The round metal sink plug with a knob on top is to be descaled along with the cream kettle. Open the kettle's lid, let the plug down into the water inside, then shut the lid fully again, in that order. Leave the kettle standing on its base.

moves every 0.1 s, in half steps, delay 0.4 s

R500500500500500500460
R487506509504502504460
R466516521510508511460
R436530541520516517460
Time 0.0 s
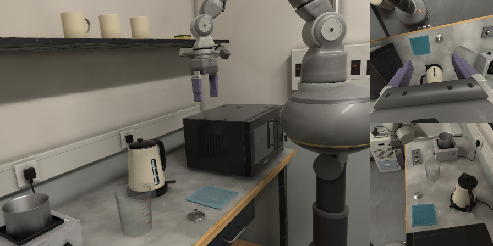C511 R521534511500600500445500417094e573409519

R407542560529522526480
R384554573537528533500
R371558582541530538500
R365558587543532541500
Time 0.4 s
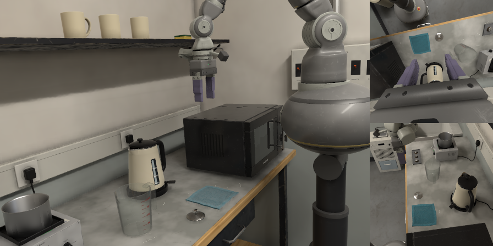C511 R517536513496600504442501418046e570410517

R361558589543530541500
R362558591540528540500
R364558590538526537500
R367560591534524532500
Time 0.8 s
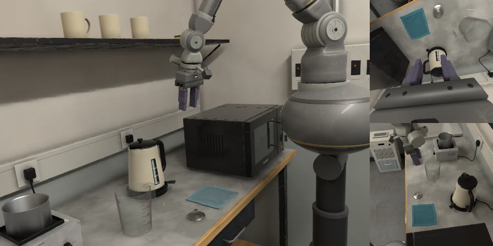C511 R502544523484596521431505427044e563417509

R370562589530520530500
R375568589526516525500
R383572587522514522500
R401568579517510516500
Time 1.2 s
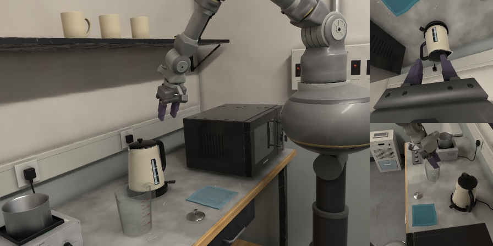C511 R478554539471584546419504441044e548442489

R426562566513508512500
R454544547
R478528527
R493512513502500504500
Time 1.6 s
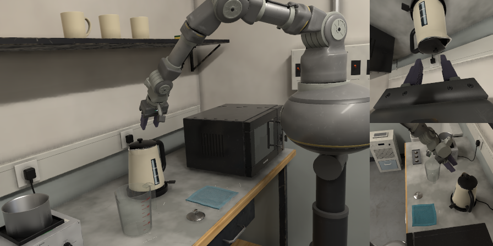C511 R460565552467574558414501449044e538467489

hold
hold
hold
R499502503
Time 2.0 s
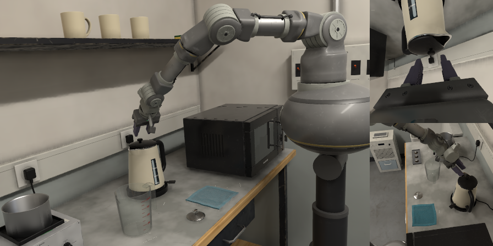C511 R454570558466571561413501451044e535477493

R493510513
R487520524
R482532536
R478538542
R481538538
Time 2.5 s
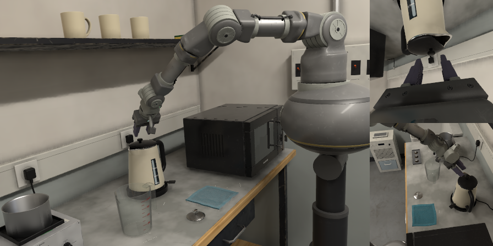C511 R454571558465571561413500451044e535478493

R484532530
R490522521
hold
hold
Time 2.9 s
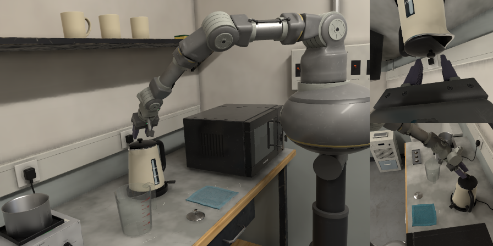C511 R451574563465571562413500451044e533482498

R500500500500500500474
hold
hold
hold
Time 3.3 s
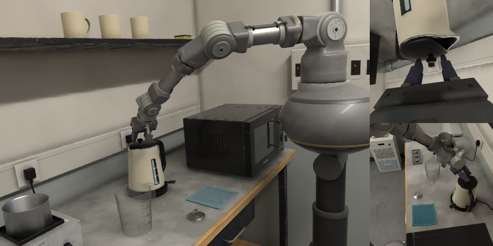C511 R449579567465571561413500451044e532487503

hold
hold
R503500501501500502492
hold
hold
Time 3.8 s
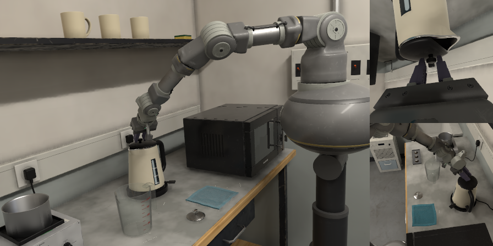C511 R449579567465571561413500451023e532487503

hold
hold
R504494503492500506500
R504488504485500514500
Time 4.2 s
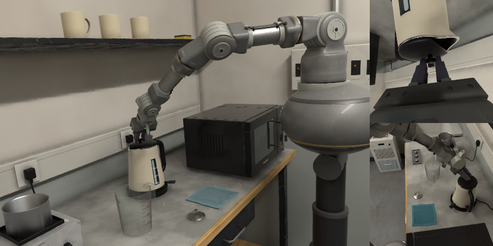C511 R449579566465571562413500451023e532487502

R506480508479500521500
R507474510476502528500
R509474513474504529500
R512472514472504529500
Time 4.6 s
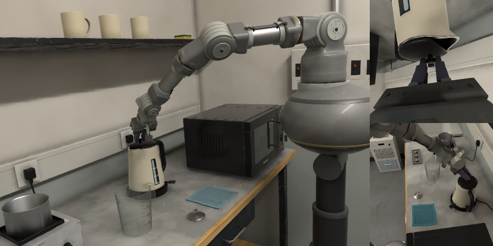C511 R449579567464571561413499450023e532486503

R513472518469506531500
R514472520467506532500
R516472523466508535500
R517472525466508535500e503446565
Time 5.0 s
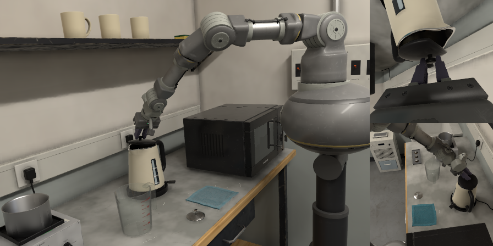C511 R450575568453572551415479452023e532477504

R518474527464508536500e505452573
R519476529463508534500e507458581
R520480530461510535500
R521482532462510532500
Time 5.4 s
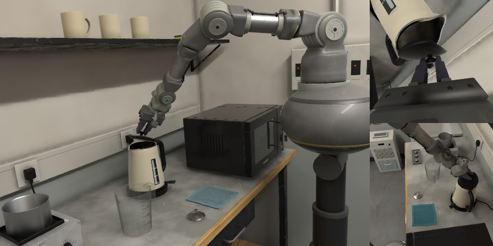C511 R452571570441571539420456460023e532467513

R521486532462510532500
R521490532463510529500
R521492532463510529500
R521496532465510529500
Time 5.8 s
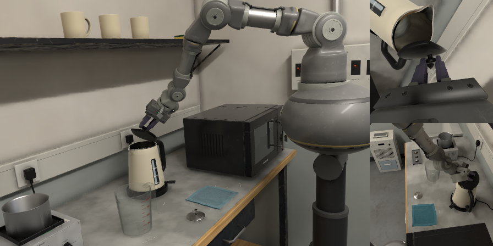C511 R454568574429565528430434474023e534461525

R520498530466510526500
R519500529469510522500e513514567
R517504525470510521500e512516555
R513504522475508517500
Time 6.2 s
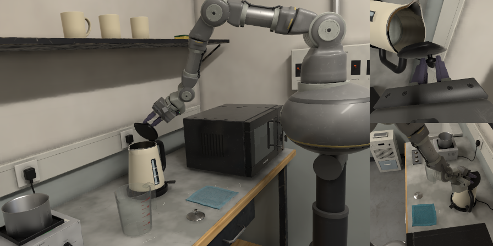C511 R457566578421557521440421490023e535460536

R510504515481506512500
hold
R503502505496502502500
hold
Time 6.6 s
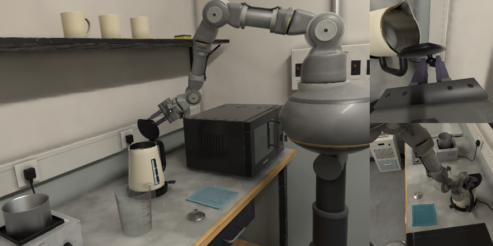C511 R460566583414548515453412510023e538462549

hold
hold
R501502502502500499521
hold
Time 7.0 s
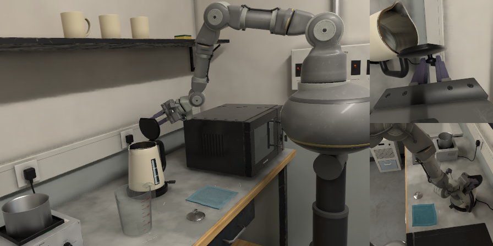C511 R461566584412545514457411516023e539463552

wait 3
R499498498500500500500
R504496498
R525484496
R551474490502498499500
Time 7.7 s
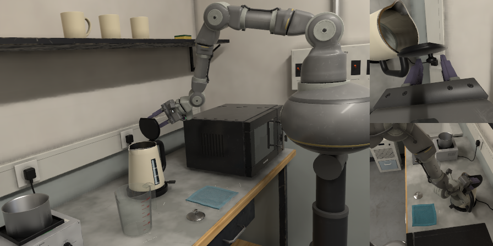C511 R461567585412545514457411516044e539463552

R577474480514488497500
R590486464528476493500e503466474
R598516440544464489500e488490454
R599542417552456488500e476516438
